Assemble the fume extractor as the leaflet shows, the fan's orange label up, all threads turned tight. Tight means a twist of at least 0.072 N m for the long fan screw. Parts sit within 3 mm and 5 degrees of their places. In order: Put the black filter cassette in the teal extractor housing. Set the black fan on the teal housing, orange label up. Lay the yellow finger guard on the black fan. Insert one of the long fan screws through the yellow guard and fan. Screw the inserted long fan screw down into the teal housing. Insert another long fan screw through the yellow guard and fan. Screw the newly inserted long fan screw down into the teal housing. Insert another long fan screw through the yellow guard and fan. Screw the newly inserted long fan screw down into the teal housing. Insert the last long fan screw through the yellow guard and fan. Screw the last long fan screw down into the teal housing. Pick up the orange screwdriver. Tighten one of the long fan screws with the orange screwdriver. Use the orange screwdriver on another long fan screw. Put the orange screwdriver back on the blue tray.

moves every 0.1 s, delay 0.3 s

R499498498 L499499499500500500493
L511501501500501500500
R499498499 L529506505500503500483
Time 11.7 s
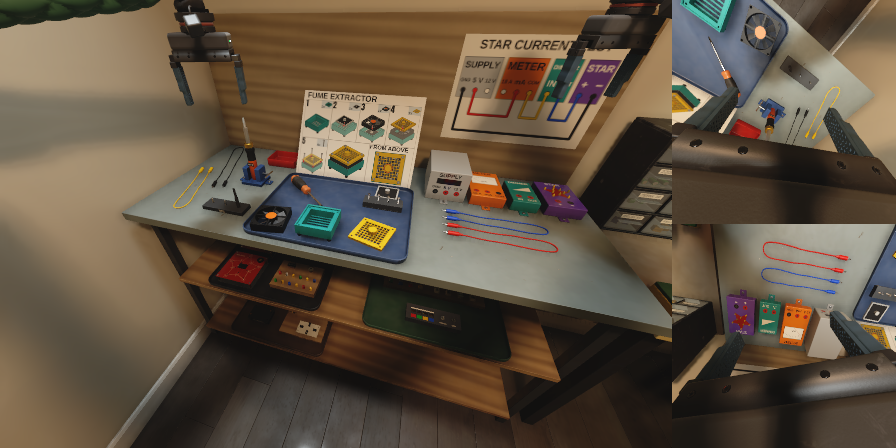C538 R628529394500600500400500490110e667483272 L431535409500600500400500491110e350498314

L546511509500505500500e532501529
L553513511500506500491e538501532
L557514511500507500500e541503533
L559514511501507499490e545506535
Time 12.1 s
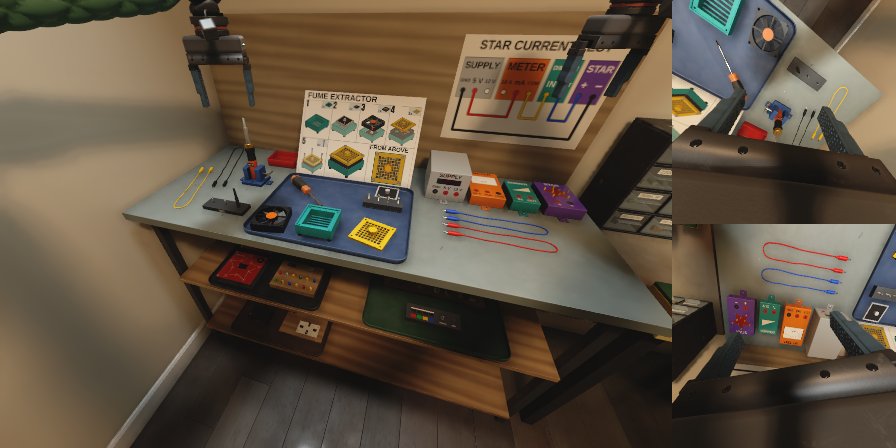C538 R628529394500600500400500490110e667483273 L440537411500600499400500493093e354499317

L557513511501506499500e546507533
L558514511500506500491e550508532
L557513512500506500500e551508530
L559514512501507500491e553510529
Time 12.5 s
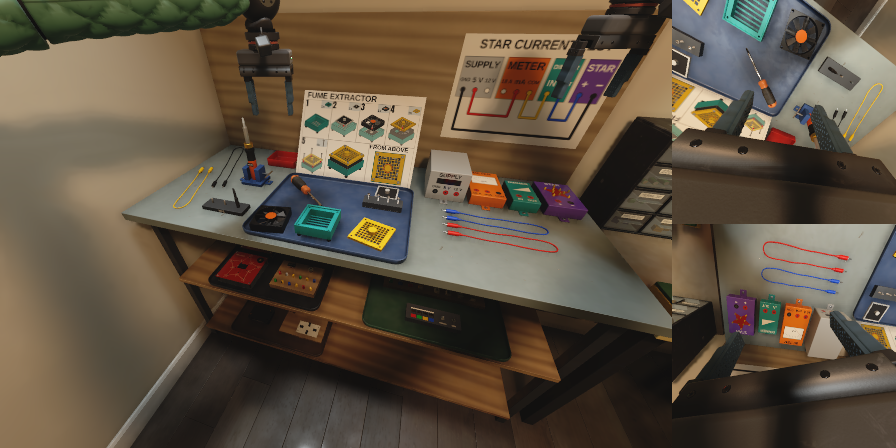C538 R628529394500600500400500490110e667482272 L464544416500600499400500503074e369498329

L558514511501507499500e553512527
L558515511501506499492e556514526
L555518511500506500500e557517524
L555523511500506500495e559520523
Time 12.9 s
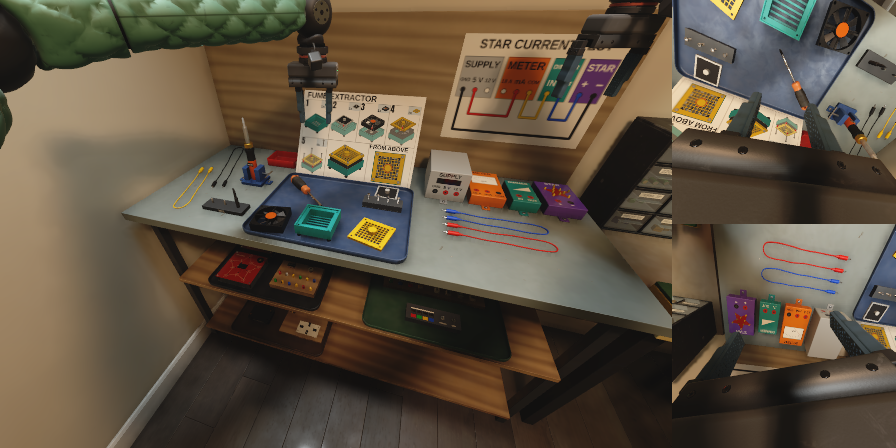C538 R628529394500600500400500490110e666482272 L490550421500600499401500513056e389500340

L553529510501506499500e554524520
L548534509501506499497e551527518
L542539508501505500500e548530516
L538544508501504500500e546533514
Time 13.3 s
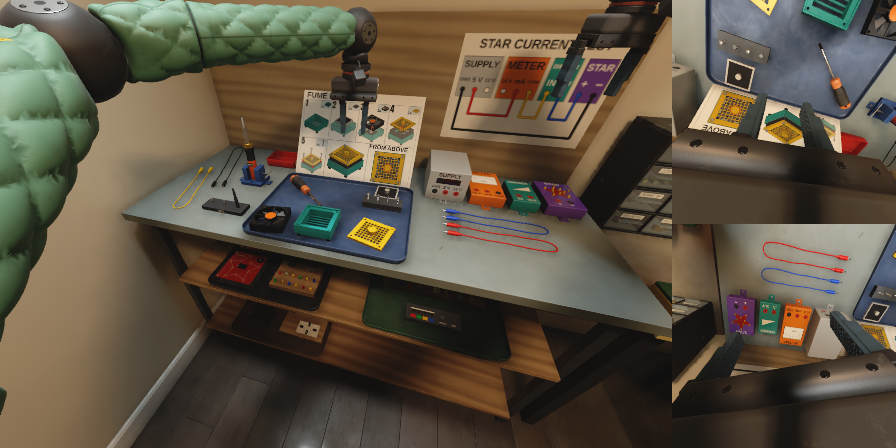C538 R628529394500600500400500490110e666482272 L514560426500600499402500522043e411505348

L533547506501503499500e541533512
L527547505501503499500
L520540504501503500500
L514531502
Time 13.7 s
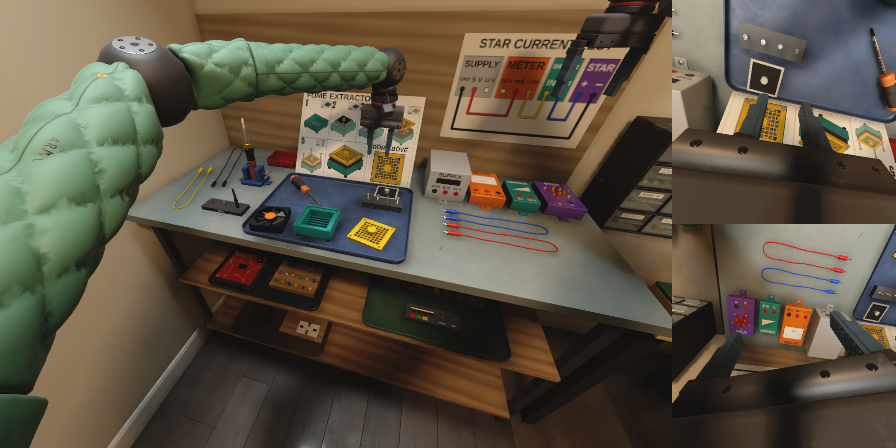C538 R627529393500600500400500490110e666482272 L532578430500600499404500529040e428515354

L508517500
L502506499
hold
hold
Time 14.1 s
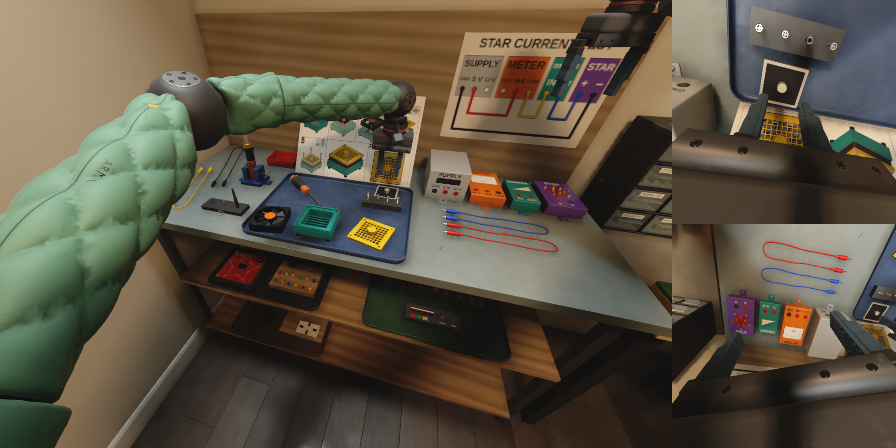C538 R627529393500600500400500490110e666482272 L541595432500600500405500532040e438526357

hold
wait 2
L498497498
L498496498
hold
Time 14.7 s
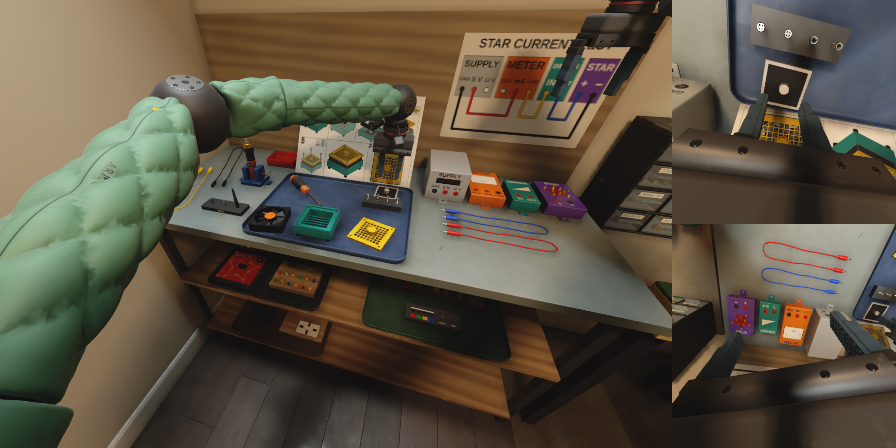C538 R627529393500600500400500490110e666482272 L541595432500600500405500532040e439527357

hold
hold
L499508498500501500500e509509501
L499517498e509514502
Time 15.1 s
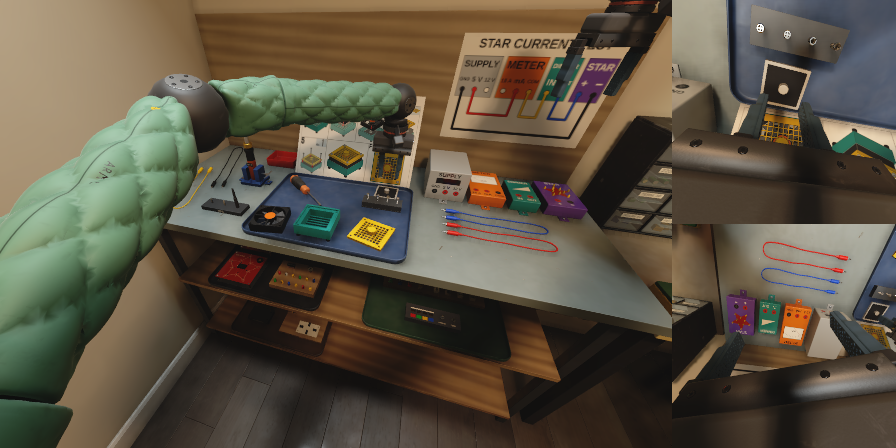C538 R627529393500600500400500490110e666482272 L541595432500600500405500532040e438527357

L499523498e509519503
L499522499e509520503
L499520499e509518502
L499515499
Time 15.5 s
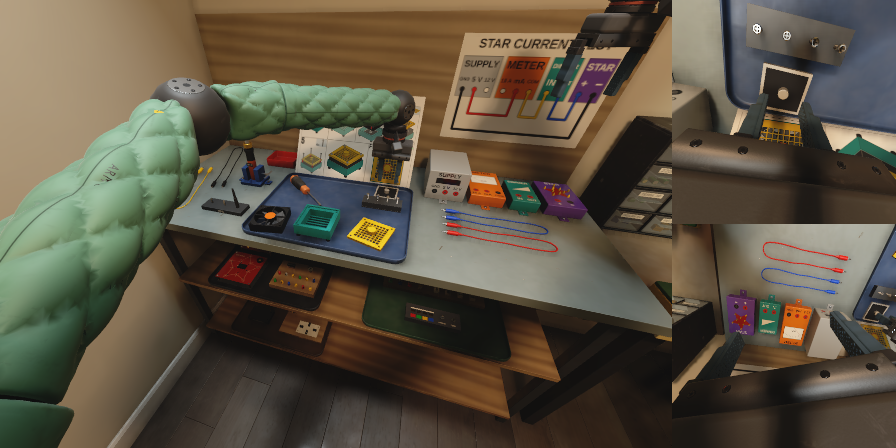C538 R627529393500600500400500490110e666482272 L541600432500600500405500532040e438528357

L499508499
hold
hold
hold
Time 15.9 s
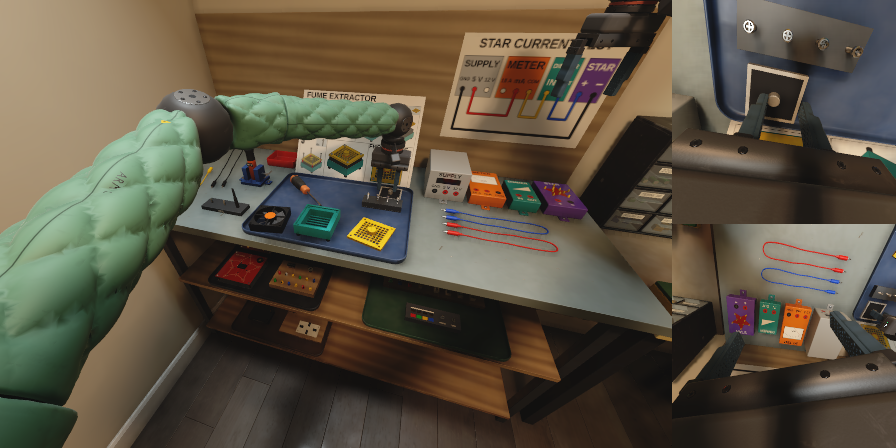C538 R627529393500600500400500490110e666482272 L541607432500600500405500532040e439532358

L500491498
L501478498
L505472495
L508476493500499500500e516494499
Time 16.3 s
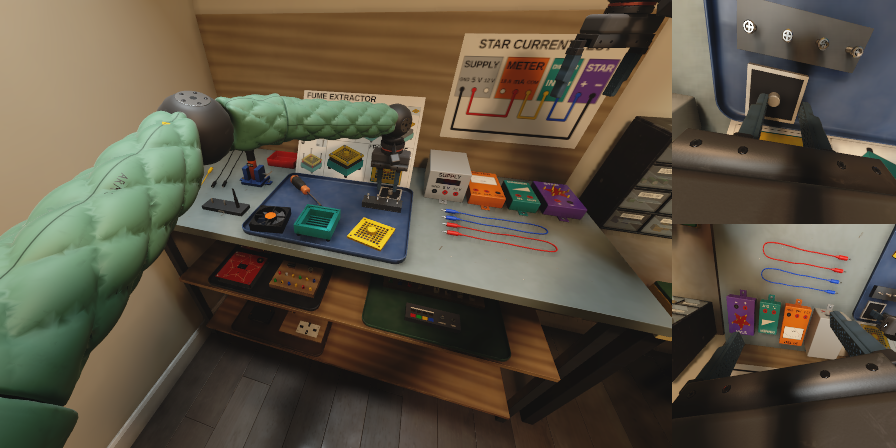C538 R627529394500600500400500490110e666482273 L541607432500600500405500532040e439533358

L507486494
L502494497500499500500
hold
hold
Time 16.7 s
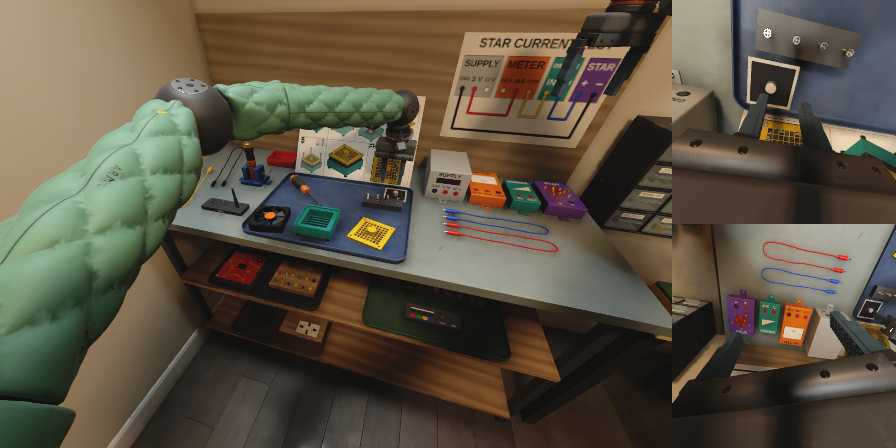C538 R627529393500600500400500490110e666482272 L544598430500600500405500532040e440528357

L506503496500499500500
L512509492501497500500
L511517492
L503521497
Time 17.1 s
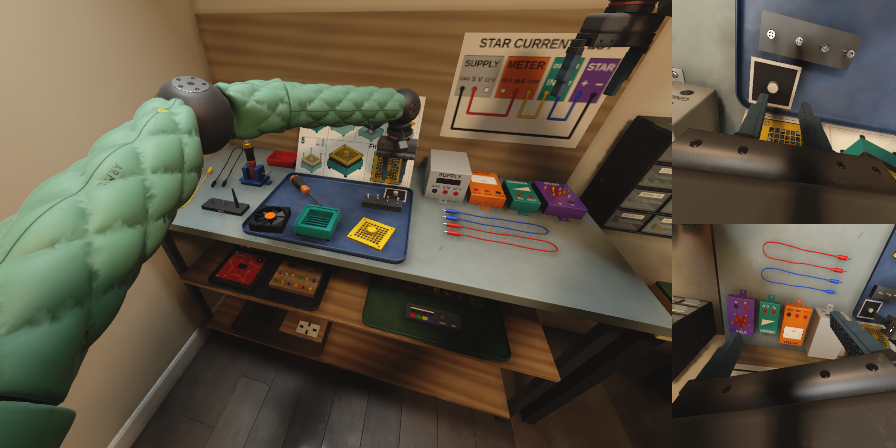C538 R627529393500600500400500490110e666482272 L544598430500600500405500531040e440527357

L499521499e510517502
L498516499
L499509498
hold
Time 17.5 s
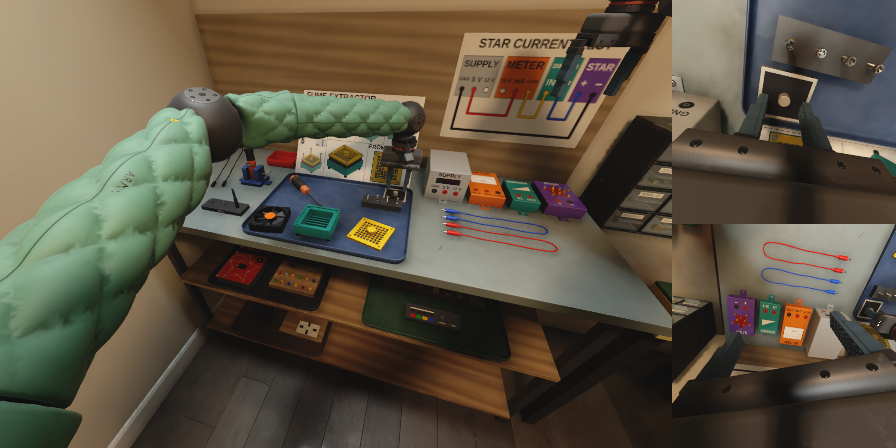C538 R627529393500600500400500490110e665482272 L548606428500600500404499529040e443531358

hold
hold
L500499499500500500470
hold
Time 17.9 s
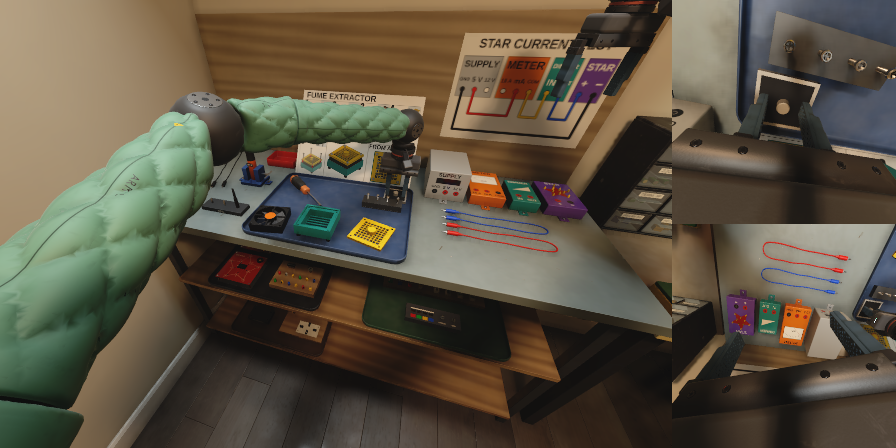C538 R627529393500600500400500490110e666482272 L548609428499600501404499529040e443533358

L499499499500500499500
hold
hold
hold
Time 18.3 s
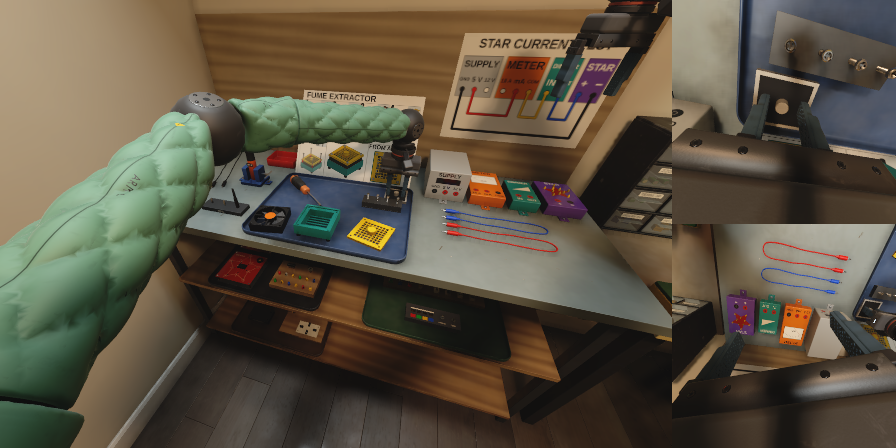C538 R627529393500600500400500490110e666482272 L548609428499600500404499529026e444533358

L499496499500500500495
L499485499
L497473497
L487468490500500500504e492486498
L474470483e476483497
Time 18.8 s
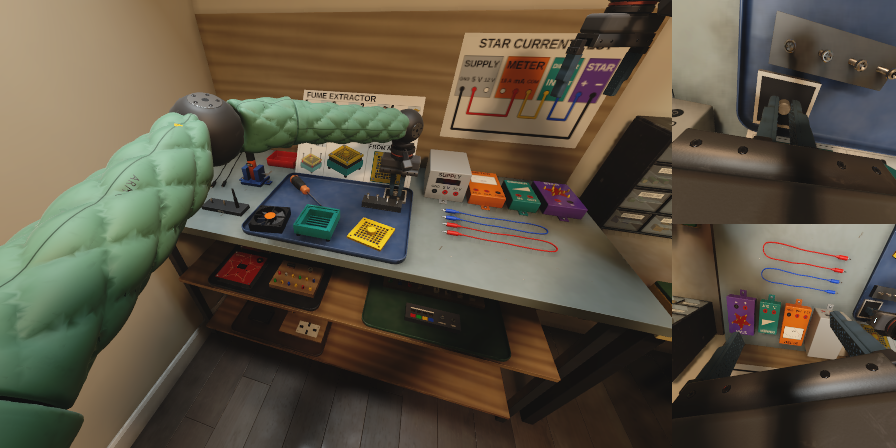C538 R627529393500600500400500490110e665482272 L548609428500600500404500529015e443533358

L462481475e461488497
L454493470e453493496
L450498467e447495493
L450499467e451497492
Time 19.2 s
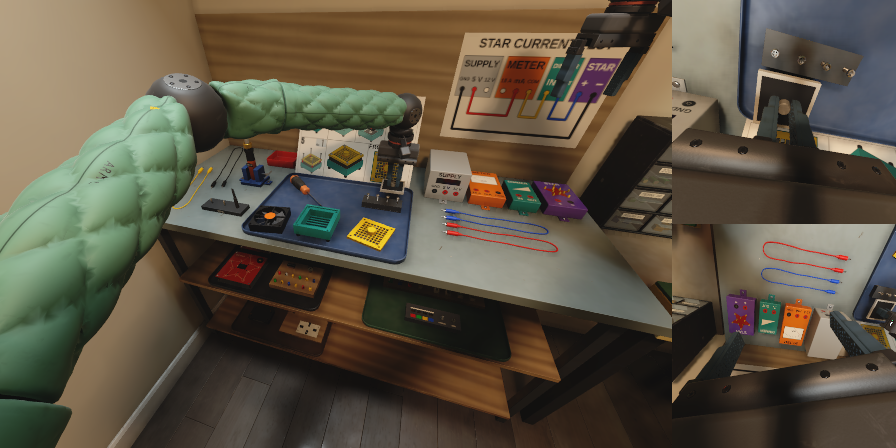C538 R627529393500600500400500490110e665482272 L542598424500600501404500529015e435525357

L452499467e452499490
L452499467e453498488
L451499467e453497485
L449499467e453499483
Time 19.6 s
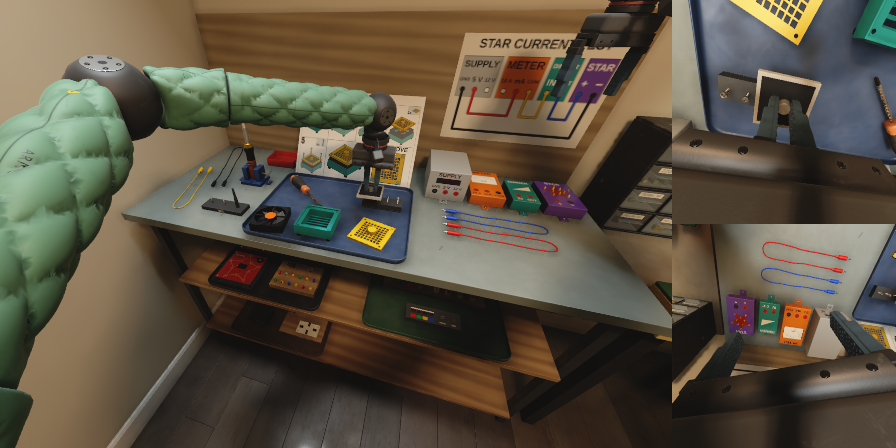C538 R627529393500600500400500490110e666482272 L522596412500600501404500529015e411520353

L452500469e457501483
L457500472e461501483
L469500479
L479500485
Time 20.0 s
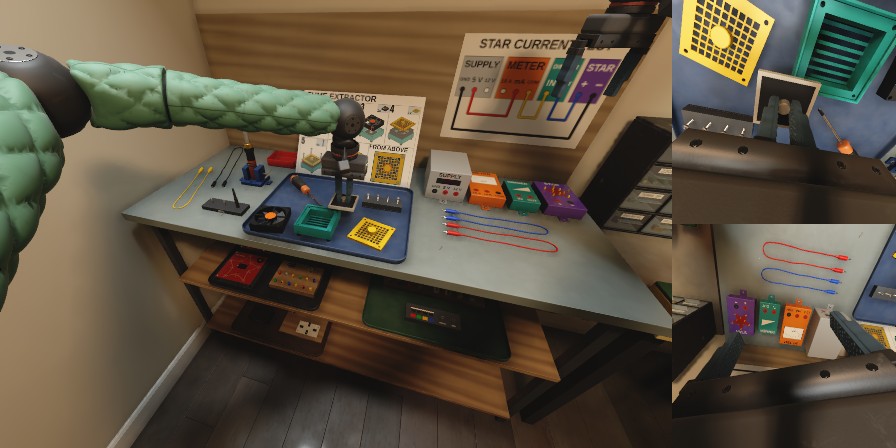C538 R628529394500600500400500490110e666482272 L502597399500600501404500529015e389517346

L488500491
hold
hold
hold
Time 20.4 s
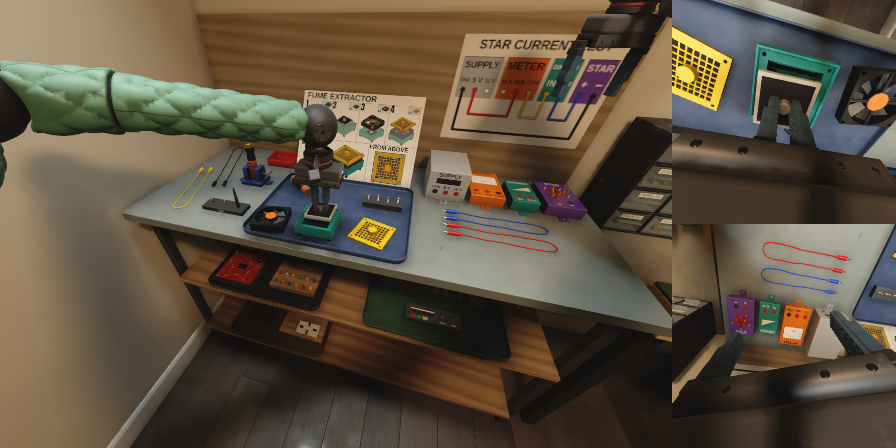C538 R628529394500600500400500490110e667482273 L488597390500600500404500529015e375516340

L499504499500501500500
L499510499500502500500
L499513499
L499513499
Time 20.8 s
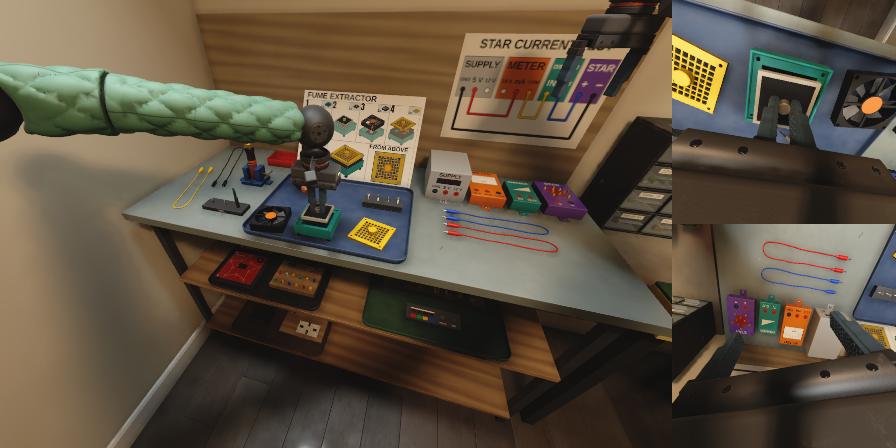C538 R628529394500600500400500490110e666482272 L487597389500600500404500529015e374516339

L499513499e504509505
L500512499e505508505
L500507499e504506504
L499503499
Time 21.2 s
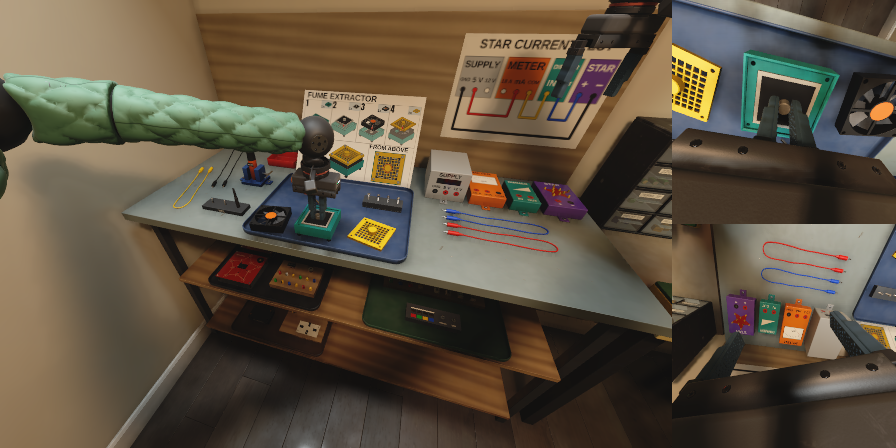C538 R628529394500600500400500490110e666482272 L487604389500600500405500530015e374520340

L499500499
hold
hold
L499500499500500500513
hold
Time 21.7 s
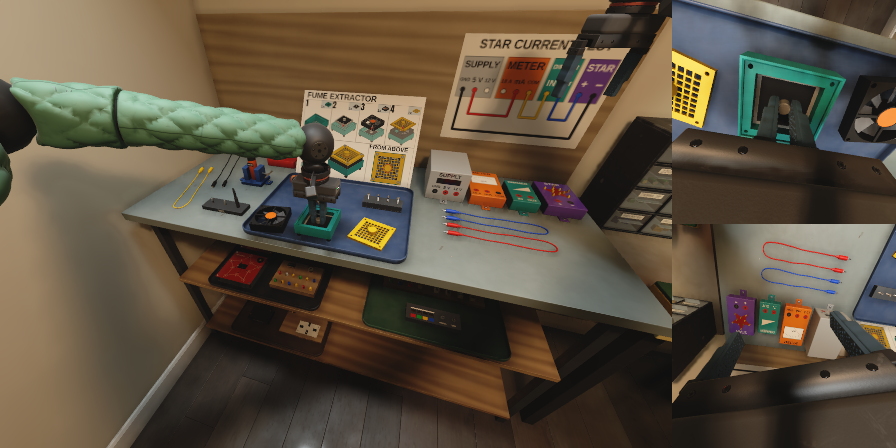C538 R628529394500600500400500490110e666482273 L487606389500600500405500530015e374521341

hold
hold
L498493499500500500505
L494480500
L479474503501497500532
